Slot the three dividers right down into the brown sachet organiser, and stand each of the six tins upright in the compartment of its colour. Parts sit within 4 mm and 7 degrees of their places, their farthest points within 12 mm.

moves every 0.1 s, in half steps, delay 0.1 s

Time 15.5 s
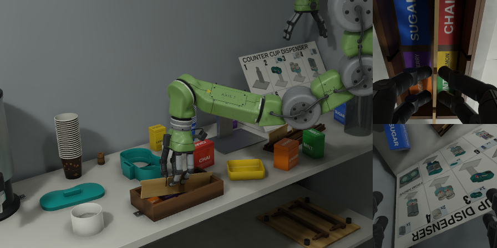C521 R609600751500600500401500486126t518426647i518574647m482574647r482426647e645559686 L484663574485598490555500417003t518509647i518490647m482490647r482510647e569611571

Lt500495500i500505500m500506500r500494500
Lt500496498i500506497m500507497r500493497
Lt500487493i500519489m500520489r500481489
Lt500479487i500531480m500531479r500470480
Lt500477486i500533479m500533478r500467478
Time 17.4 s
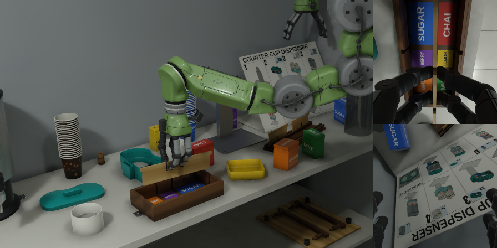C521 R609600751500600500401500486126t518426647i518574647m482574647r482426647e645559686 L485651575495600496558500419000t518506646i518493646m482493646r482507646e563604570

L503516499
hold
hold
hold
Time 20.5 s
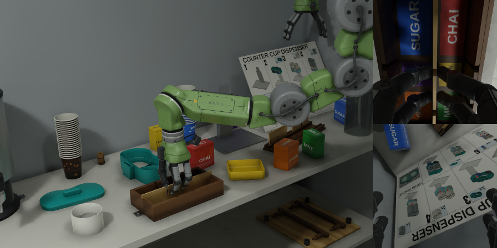C521 R609600751500600500401500486126t518426647i518574647m482574647r482426647e645559686 L484668575500600502557502418003t518510646i518490646m482491647r482510646e562608569

L513444510t500512500i500488500m500488500r500512500
L523430523500498500500t500513500i500487500m500487500r500513500
L544436547m500490500
L563452570500496500500e544494519
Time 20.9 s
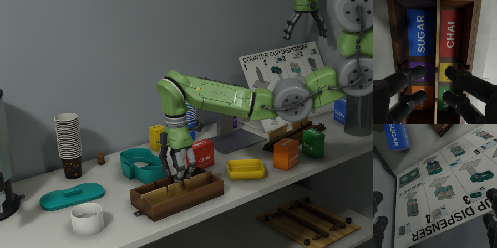C521 R609600751500600500401500486126t518426647i518574647m482574647r482426647e645559686 L489657580499600502558502419028t518523646i518478646m482479646r482522646e565605571

L578474588500494500500e558504520
L586490597
L592498601499494497500
L593500602499494497500
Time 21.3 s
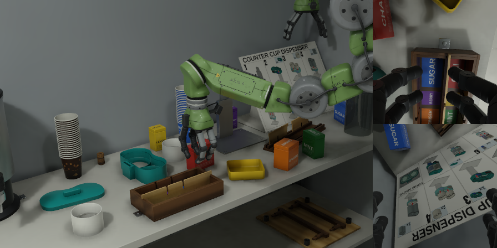C521 R609600751500600500401500486126t518426647i518574647m482574647r482426647e645559686 L506653599499600501561502421031t518524646i518476646m482476647r482524646e578605574

L593500602501494498500
L592500601501494498500
L593500602
L593502602501494498500
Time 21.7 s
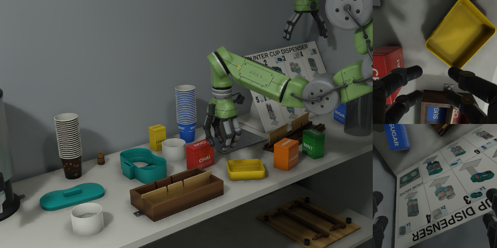C521 R609600751500600500401500486126t518426647i518574647m482574647r482426647e645559686 L524653620499600500564501423031t518524646i518476646m482476647r482524646e587603575

L593504602501494498500e514498515
L591502602501494498500e506502522
L591504602502494497500e502498529
L593504602
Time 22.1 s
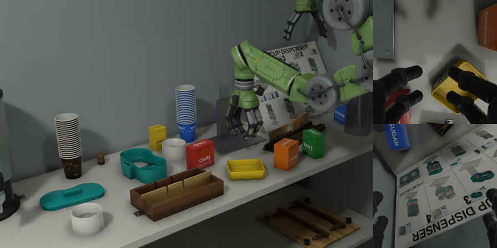C521 R609600751500600500401500486126t518426647i518574647m482574647r482426647e645559686 L543654641499600500567501426031t518524646i518476646m482476647r482524646e589603579

L593506602503494499500
L592506601503494499500
L592504601501494498500
L592504603501494498500
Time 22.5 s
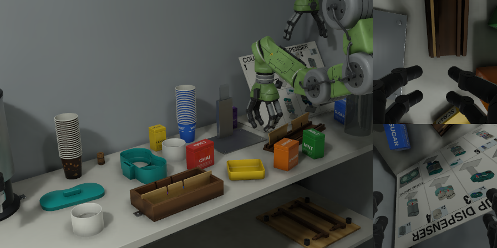C521 R609600751500600500401500486126t518426647i518574647m482574647r482426647e645559686 L562655661499600500570500429031t518524646i518476646m482476647r482524646e590600589

L592504603
L593504602503494499500
L592502601503494499500e516484586
L592502601503494499500
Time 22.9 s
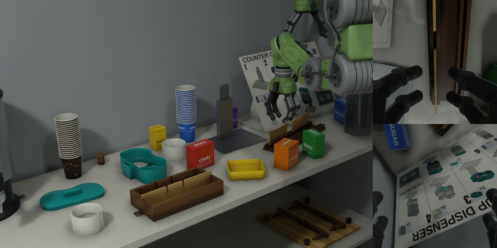C521 R609600751500600500401500486126t518426647i518574647m482574647r482426647e645559686 L580657682499600499573500431031t518524646i518476646m482476647r482524646e593597606

L584502594
L576500584503496499500
L555502560503496499500
L538500538
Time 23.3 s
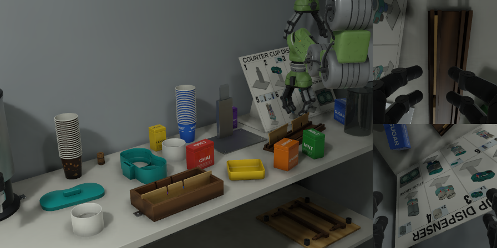C521 R610600751500600500401500486126t518426647i518574647m482574647r482426647e645559686 L595657699499600499575500434031t518524646i518476646m482476647r482524646e597591622

L519500516
hold
hold
hold
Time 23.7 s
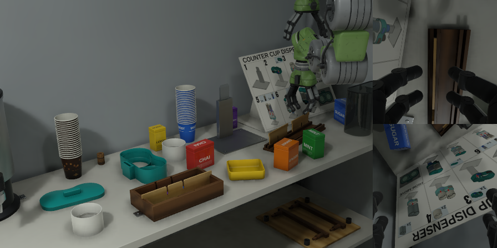C521 R609600751500600500401500486126t518426647i518574647m482574647r482426647e645559686 L598658701499600500575501434031t518524646i518476646m482476647r482524646e598590624

hold
hold
hold
L498496496
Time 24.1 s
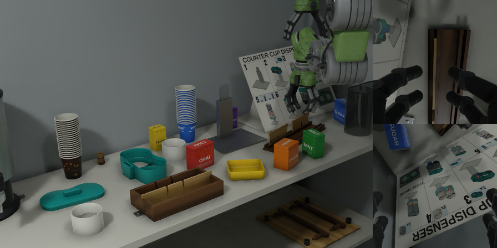C521 R610600751500600500401500486126t518426647i518574647m482574647r482426647e645559686 L598658702499600500575501434031t518524646i518476646m482476647r482524646e598590624

hold
L499498497
hold
hold
L499516497t500496500i500504500m500505500r500496500
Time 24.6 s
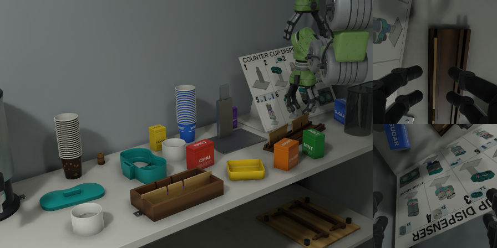C521 R609600751500600500401500486126t518426647i518574647m482574647r482426647e645559686 L598657701499600500575501434031t518524646i518476646m482476647r482524646e598590624

L498534496498500499500
L498542496r500496500
L498538499t500497500i500504500m500505500r500496500
L499530497t500497500i500504500m500505500r500496500
